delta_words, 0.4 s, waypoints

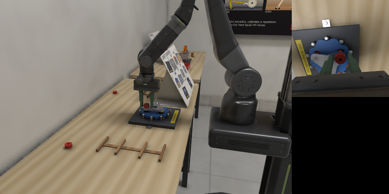R 2 423 1022, 0 100 0, -96 0 26, 37. Base. Camera 494, 0 35 94, 100 0 0

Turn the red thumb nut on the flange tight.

R right 0 ccw 53 B500500500
